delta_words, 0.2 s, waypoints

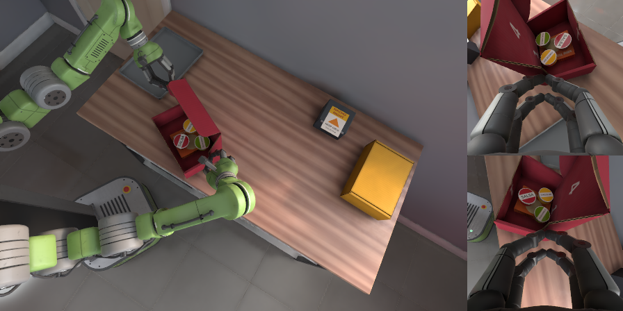R -2 778 232, -18 77 61, 64 -38 67, 0, tips 18 -6 147, 18 7 146, -18 8 147, -18 -4 147. L -178 779 512, 47 77 -43, -88 37 -29, 0, tips 18 6 147, 18 -7 146, -18 -7 147, -18 6 147. Base. Camera 947, 7 95 31, 100 -7 0

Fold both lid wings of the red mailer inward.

R left 20 down 1 away 13 tipnear 1 cw 5 tipleft 5 open 13t500486501i500513500m500512501r500486501 L right 3 near 25 tipnear 4 ccw 5 tipleft 3 open 9t501511500i500490501m500490499r500510499 B500500500
